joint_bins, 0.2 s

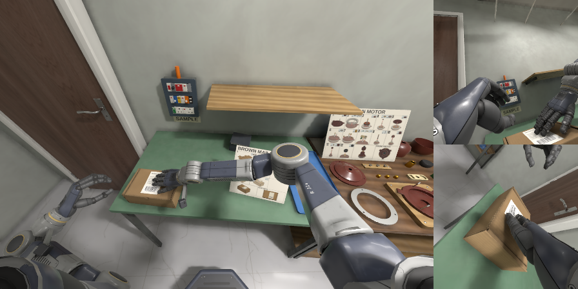R joints -5 76 -107 69 62 -30 3, 480 189 58, 31 -1 -95, 12 99 3, 33, tips 55 104 74, 24 147 92, 2 156 98, -18 145 97, -39 120 88. L joints 65 20 3 70 104 -103 -68, 405 407 187, 63 -69 -36, -47 3 -88, 27, tips 15 -26 124, 21 -68 125, 4 -68 126, -12 -68 121, -27 -71 109. Torso joints 584. Base. Head 0 43. Camera 115 0 671, 73 0 -68, 0 -100 0

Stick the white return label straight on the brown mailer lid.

131 134 132 136 131 121 128 79 128 128 128 129 129 128 128 129 127 128 128 128 128 128 128 128 128 128 129 128 128 128 71 128 128 128 128 128 128 128 128 128 128 128 128 128 128 128 128 128 128 128 128 128
